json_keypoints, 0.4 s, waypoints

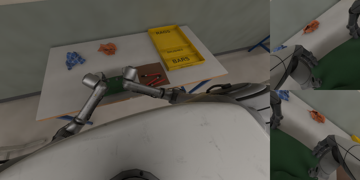R 546 -80 817, 2 4 -100, 100 -7 2, 40, tips 14 22 134, 26 78 136, 7 79 135, -11 44 72. L 558 103 816, 1 -4 -100, -100 7 -1, 40, tips 14 -22 134, 26 -77 136, 7 -79 135, -11 -43 71. Base. Camera 112 -19 1462, 41 -14 -90, -31 -95 0
{"right": {"points": [543.2, -84.1, 936.7, 515.7, -77.6, 816.2, 575.5, -81.8, 817.3], "thumb": [13.9, 22.5, 134.4], "index": [25.6, 78.5, 135.6], "middle": [6.6, 78.6, 135.2], "ring": [-10.9, 43.5, 71.7]}, "left": {"points": [556.9, 107.8, 936.3, 528.4, 105.3, 815.9, 588.2, 101.0, 816.8], "thumb": [13.8, -21.8, 134.3], "index": [25.9, -77.3, 135.8], "middle": [6.6, -78.6, 135.3], "ring": [-10.8, -43.4, 71.5]}, "base": [0.0, 0.0, 0.000]}

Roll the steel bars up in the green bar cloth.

{"right": {"points": [537.4, -83.4, 934.8, 517.4, -77.5, 814.5, 562.8, -80.7, 815.4], "thumb": [15.3, 29.8, 134.4], "index": [25.6, 69.2, 135.6], "middle": [6.6, 70.6, 135.3], "ring": [-10.9, 43.5, 71.5]}, "left": {"points": [550.4, 107.6, 934.4, 529.6, 104.5, 814.1, 574.9, 101.3, 814.9], "thumb": [15.1, -28.1, 134.3], "index": [25.9, -65.8, 135.9], "middle": [6.6, -70.6, 135.3], "ring": [-10.8, -43.7, 71.5]}, "base": [0.1, 0.0, 0.000]}
